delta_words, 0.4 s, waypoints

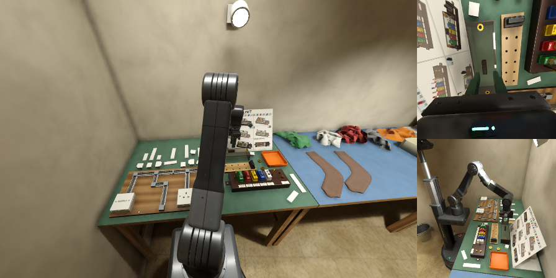R 155 572 692, 0 100 0, 9 0 -100, 30. Base. Camera 704, 0 61 79, 100 0 0

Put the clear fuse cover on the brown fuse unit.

R left 1 down 63 away 6 tipaway 0 B500500500
